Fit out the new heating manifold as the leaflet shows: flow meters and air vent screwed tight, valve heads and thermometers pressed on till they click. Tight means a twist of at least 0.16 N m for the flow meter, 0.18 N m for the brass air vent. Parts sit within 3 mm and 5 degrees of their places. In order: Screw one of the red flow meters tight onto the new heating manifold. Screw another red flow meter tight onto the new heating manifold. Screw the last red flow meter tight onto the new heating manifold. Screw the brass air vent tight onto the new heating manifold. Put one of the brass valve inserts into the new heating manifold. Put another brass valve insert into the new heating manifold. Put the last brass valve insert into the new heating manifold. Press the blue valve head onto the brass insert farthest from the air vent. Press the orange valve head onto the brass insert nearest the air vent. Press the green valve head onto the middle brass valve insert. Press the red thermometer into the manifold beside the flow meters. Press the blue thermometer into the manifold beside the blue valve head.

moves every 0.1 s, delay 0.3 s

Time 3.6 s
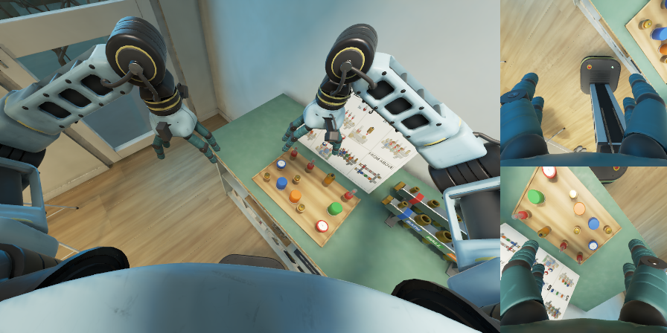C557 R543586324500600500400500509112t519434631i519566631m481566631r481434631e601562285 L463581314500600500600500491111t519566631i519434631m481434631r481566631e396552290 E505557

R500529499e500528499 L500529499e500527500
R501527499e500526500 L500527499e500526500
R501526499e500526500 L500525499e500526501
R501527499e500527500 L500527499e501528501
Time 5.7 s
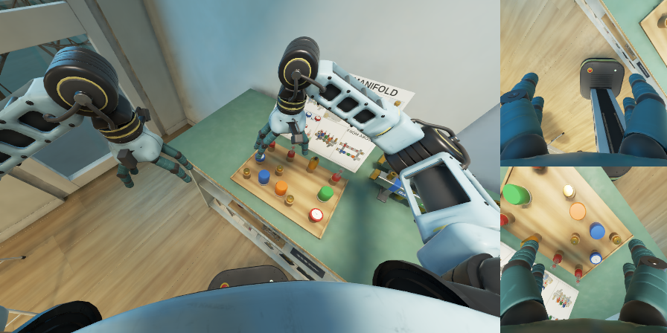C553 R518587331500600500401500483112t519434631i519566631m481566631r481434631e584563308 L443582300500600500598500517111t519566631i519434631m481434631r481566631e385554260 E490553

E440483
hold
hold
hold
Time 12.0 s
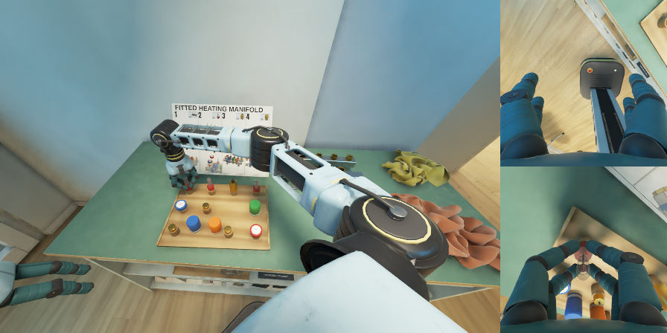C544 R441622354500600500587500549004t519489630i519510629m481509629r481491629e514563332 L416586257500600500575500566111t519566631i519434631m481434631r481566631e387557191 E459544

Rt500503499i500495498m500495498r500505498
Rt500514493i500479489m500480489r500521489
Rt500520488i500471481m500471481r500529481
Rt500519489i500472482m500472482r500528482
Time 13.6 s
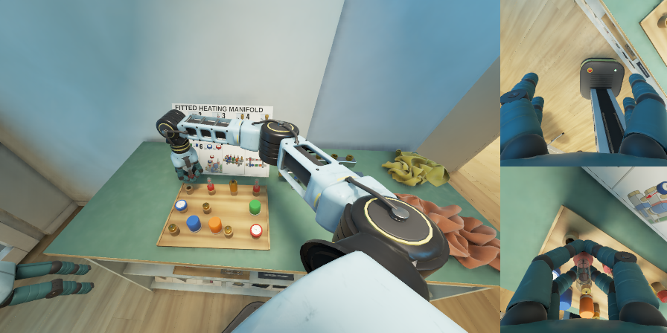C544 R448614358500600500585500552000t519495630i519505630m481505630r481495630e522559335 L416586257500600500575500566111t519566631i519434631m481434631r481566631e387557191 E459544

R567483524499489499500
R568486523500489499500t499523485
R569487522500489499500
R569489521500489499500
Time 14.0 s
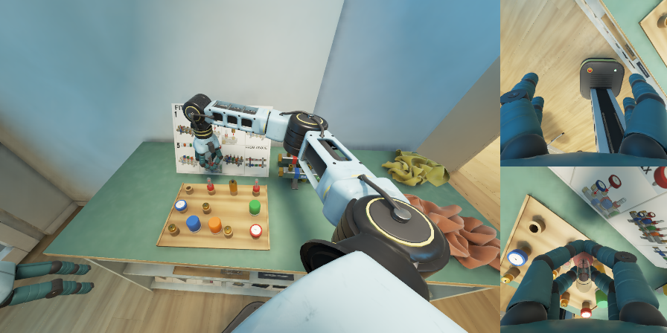C544 R464607365500600500581500559000t519496630i519505630m481505630r481495630e539557339 L416586257500600500575500566111t519566631i519434631m481434631r481566631e387557191 E459544

R569490520499489499500
R569491518499489499500
R570492517499489499500
R570492516500489500500
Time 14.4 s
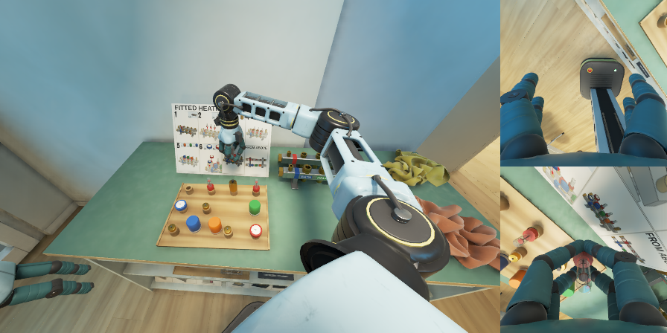C544 R485602373500600501573500568000t519496630i519505630m481505630r481495630e556555338 L416586257500600500575500566111t519566631i519434631m481434631r481566631e387557191 E459544

R570493515500490500500
R570494513500490500500
R570495512500489499500
R571496511500489499500
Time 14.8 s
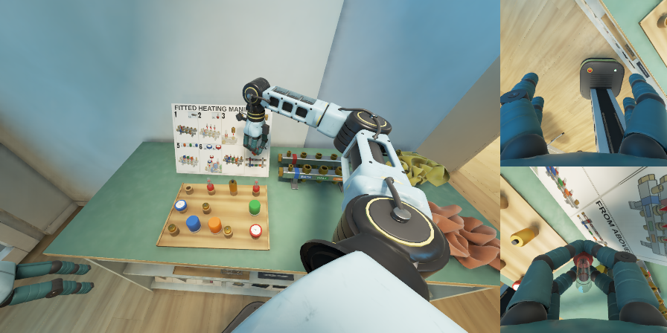C544 R507600379500600500564500577000t519496630i519505630m481505630r481495630e570554334 L416586257500600500575500566111t519566631i519434631m481434631r481566631e387557191 E459544

R571496510500489499500
R571497509500490499500
R571498507500490499500
R571500506500489499500
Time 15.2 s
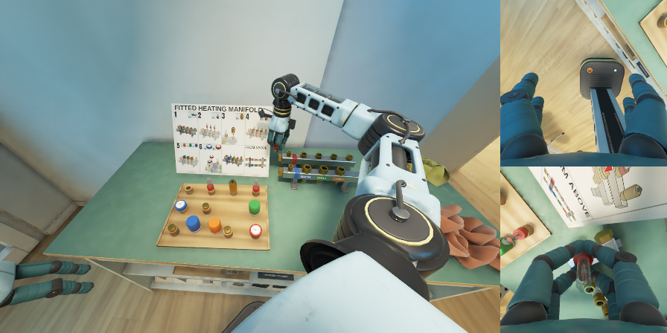C544 R532598385500600500554500584000t519496630i519505630m481505630r481495630e582553327 L415586257500600500575500566111t519566631i519434631m481434631r481566631e387557191 E459544

R571501504500489499500
R571503503500489500500
R571505502500490500500
R570507500501490500500
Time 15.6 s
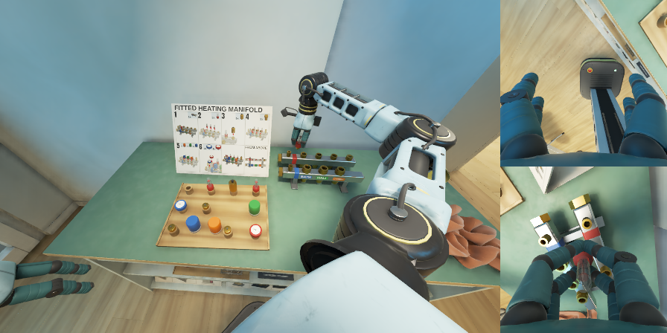C544 R554598388500600500544500590000t519496630i519505630m481505630r481495630e590552321 L415586257500600500575500566111t519566631i519434631m481434631r481566631e386557191 E459544

R566511498501491499500e512500487
R559514497501492499500e509501490
R543515497500494499500e505502494
R528515497500496499500e503502497
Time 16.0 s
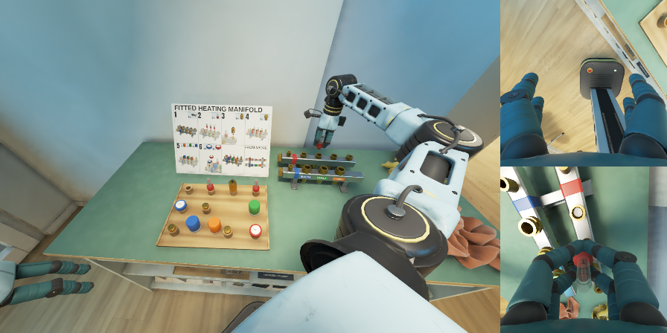C544 R574599389499600499534501594000t519496630i519505630m481505630r481495630e596550315 L415586257500600500575500566111t519566631i519434631m481434631r481566631e386557191 E459544

R514510498
hold
Rt499519489i500471480m500471480r500529480
Rt499516491i500474483m500474483r500526483
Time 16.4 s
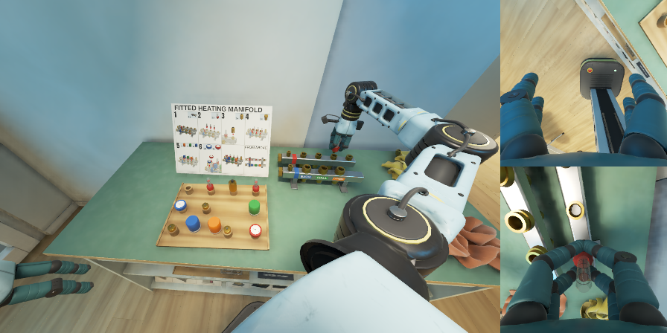C544 R592604389500600500525500597000t519496630i519505630m481505630r481495630e598551312 L415585257500600500575500566111t519566631i519434631m481434631r481566631e386557191 E459544

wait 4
R498499498
hold
hold
hold
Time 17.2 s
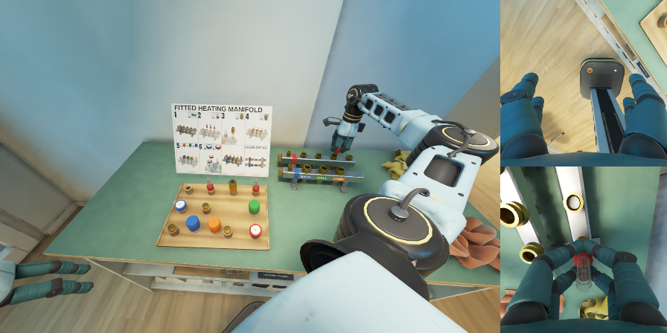C544 R594606389500600500525500597000t519495630i519505630m481505630r481495630e598551312 L415585257500600499575500566111t519566631i519434631m481434631r481566631e386557191 E459544

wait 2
R499500498
R499502498
R499504498
R499505498
R500505499
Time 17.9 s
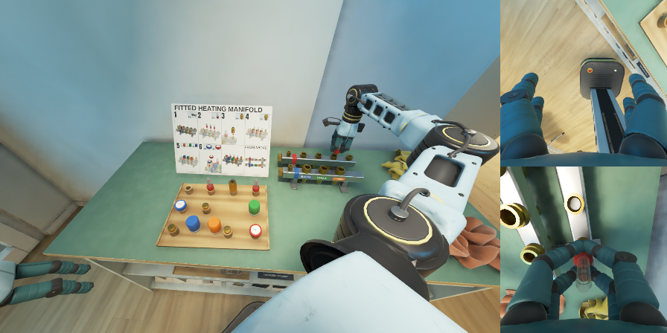C544 R593606388500600500525500597000t519495630i519505630m481505630r481495630e598551312 L415585257500600499575500566111t519566631i519434631m481434631r481566631e386557191 E459544

R500505499
R500505499
R500504499
hold
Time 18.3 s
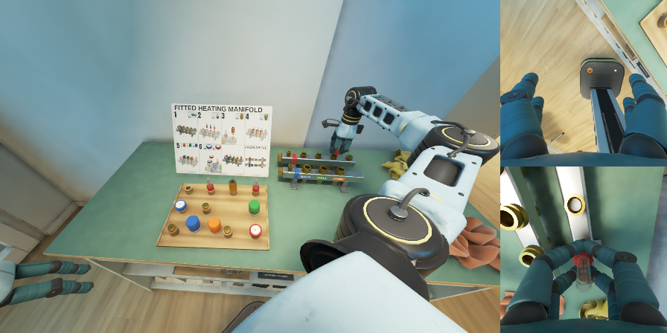C544 R593608388500600500525500597000t519495630i519505630m481505630r481495630e598551312 L415585257500600499575500566111t519566631i519434631m481434631r481566631e386557191 E459544

hold
hold
R500499499500511500500
R500499499500524500500
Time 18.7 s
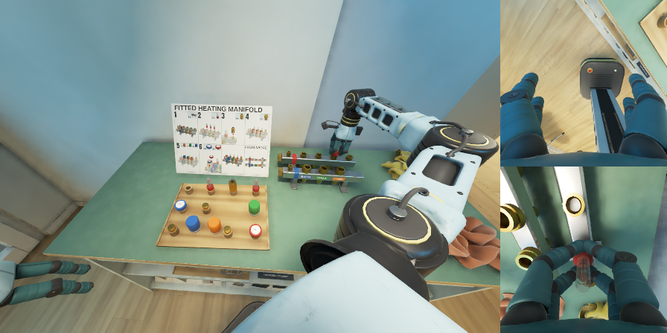C544 R593610388500600500525500597000t519495630i519505630m481505630r481495630e598551312 L415585257500600499575500566111t519566631i519434631m481434631r481566631e386557191 E459544

R500499498501542500500
R500499498501556500500
R500499499501566500500t500518490i500472482m500472482r500528482
R499499499500571500500t500520488i500469478m500469478r500531478
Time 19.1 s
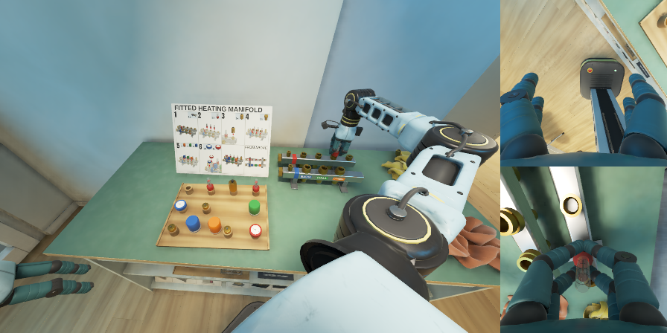C544 R593610388500600500530500595000t519495630i519505630m481505630r481495630e598551312 L415586257500600499575500566111t519566631i519434631m481434631r481566631e386557192 E459544

R499499499500573500500t500522486i500466475m500466475r500534475
R499499499501573500500t499523485i500465473m500465473r500535473
R499499499501573500500e501502500
R499499499501573500500
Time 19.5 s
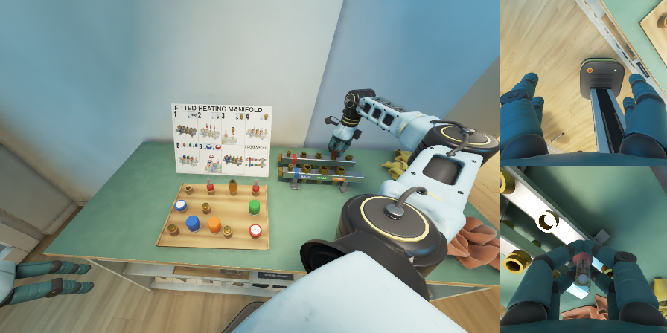C544 R593610388500600500578500563000t519495630i519505630m481505630r481495630e598550312 L415585257500600499575500566111t519566631i519434631m481434631r481566631e386557192 E459544

R500499499500573500500
R500499499500574500500
R500499499500574500500
R499499499501574500500
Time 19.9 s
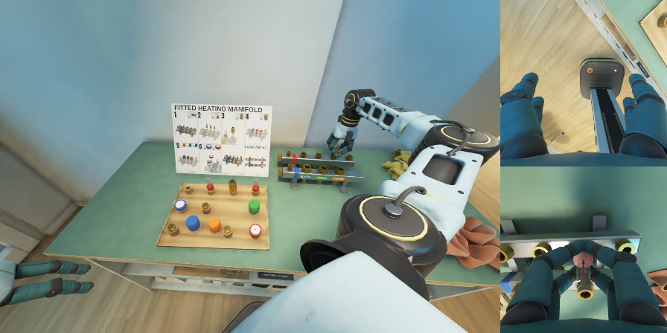C544 R593610388500600500599500488000t519496630i519505630m481505630r481495630e598550312 L415585257500600499575500566111t519566631i519434631m481434631r481566631e386557192 E459544

R500499499501573500500
R500499499500573499500e500502501
R500499499500573500500
R500499499500573500500
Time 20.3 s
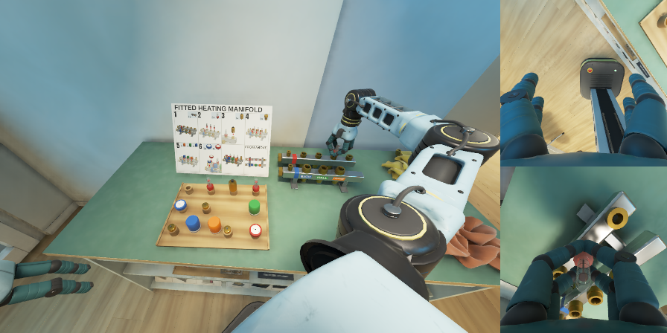C544 R593609388500600500552500414000t519496630i519505630m481505630r481495630e598550312 L415585257500600499575500566111t519566631i519434631m481434631r481566631e386557192 E459544

R500499499500573500500
R500499499500574500500
R500499499500574500500
R500499499500574500500e500502502
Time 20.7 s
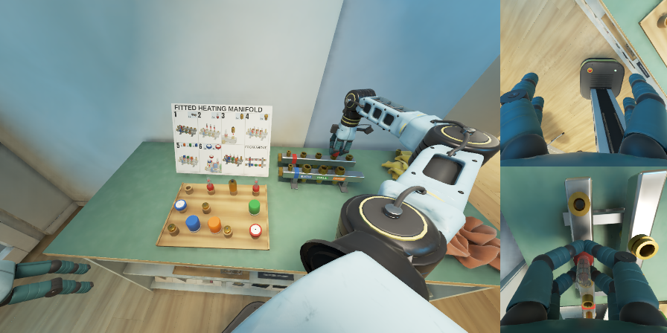C544 R593609388500600500475500403000t519496630i519505630m481505630r481495630e598550312 L415585257500600499575500566111t519566631i519434631m481434631r481566631e386557192 E459544

R500499499500573500500
R500499499500573500500
R500499499500573500500
R500499499500574500500
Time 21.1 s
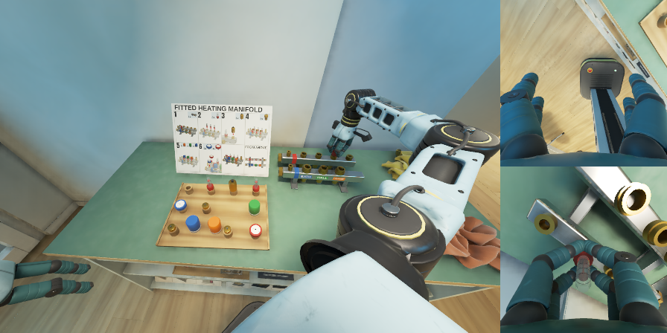C544 R593610388500600500413500451000t519496630i519505630m481505630r481495630e598550312 L415585257500600499575500566111t519566631i519434631m481434631r481566631e386557192 E459544

R500499499500574500500
R500499499500572500500
R500499499501562500500e500503500 Le501500501
R500499499500550500500m500466473
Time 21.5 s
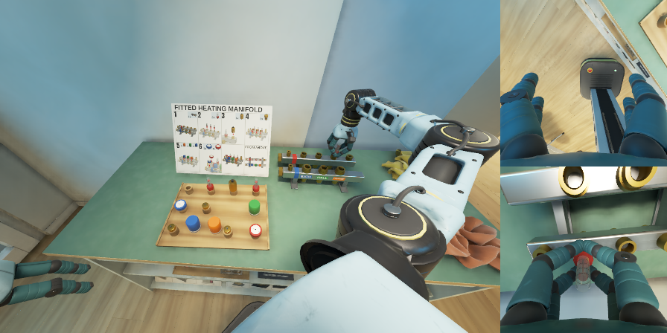C544 R593610388500600500402500518000t519496630i519505630m481505630r481495630e598550312 L415585257500600499575500566111t519566631i519434631m481434631r481566631e386557192 E459544

R500499499500532500500t500516490i500474482m500474482r500526482
Rt500502498i500493495m500493495r500507495
Rt499491501i500508500m500508500r500492500
Rt499490501i500510501m500510501r500490501
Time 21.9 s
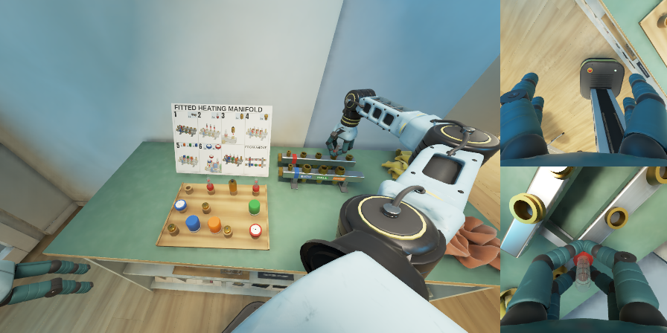C544 R593609388500600500445500584000t519496630i519505630m481505630r481495630e598550312 L415585257500600499575500566111t519566631i519434631m481434631r481566631e386557192 E459544

hold
Rt500495501i500508501r500492501
Rt500499501i500503501r500497501
Rm500501500r500499500
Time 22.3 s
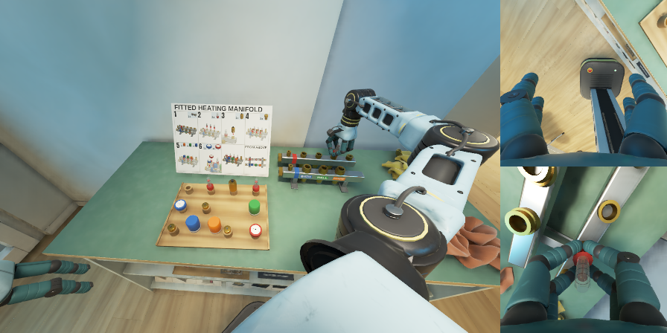C544 R593610388500600500458500591004t519489630i519509630m481509630r481491630e598550312 L415585257500600499575500566111t519566631i519434631m481434631r481566631e386557192 E459544

R500499498500496500500
R500499498500492500500
R500499498500489500500
R500499499500488500500
